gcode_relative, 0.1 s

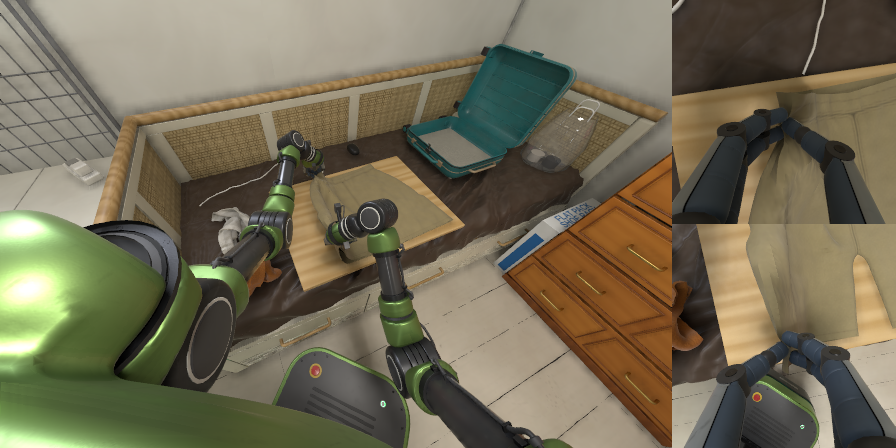R 474 173 170, 32 23 -92, 61 -79 2, 0, tips 0 -3 145, 12 6 148, -12 12 145. L 802 418 119, 34 19 -92, 52 -85 1, 0, tips 0 6 145, 12 -5 147, -12 -5 147. Base. Head 22 52. Camera 104 30 769, 57 23 -79, 37 -93 0

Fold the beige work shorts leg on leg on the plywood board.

T1 G91 G1 X9.0 Y-8.0 Z9.3 A0.8 B-1.3 C-1.1 S0.0
T2 G91 G1 X5.0 Y-3.8 Z5.0 A0.0 B-0.8 C0.3 S0.0
